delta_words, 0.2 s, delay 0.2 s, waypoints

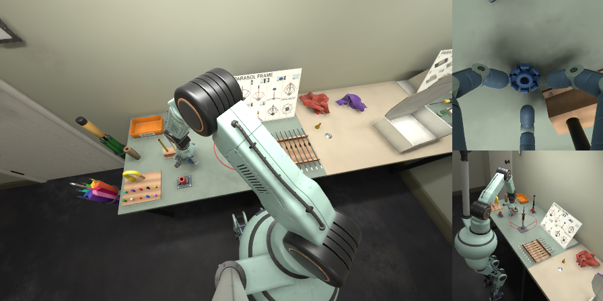R -195 751 341, 1 100 0, -70 0 72, 46, tips 0 -32 133, 27 16 133, -27 15 133. Base. Camera 774, 0 89 46, 100 0 0

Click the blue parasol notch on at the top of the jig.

R right 2 down 10 near 2 tipaway 0 open 1t500500500i500500500m500501500 B500501500
